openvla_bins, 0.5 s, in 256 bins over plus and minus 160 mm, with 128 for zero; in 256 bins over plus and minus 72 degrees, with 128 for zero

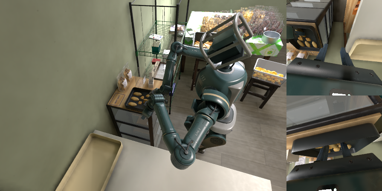R 37 40 1258, -55 39 74, -31 72 -62, 37. L 11 121 1004, -28 47 83, -50 67 -55, 42. Base. Camera 1874, -8 -67 -74

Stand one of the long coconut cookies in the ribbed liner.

128 128 128 128 128 128 78 128 128 128 128 128 128 97 128 128 128
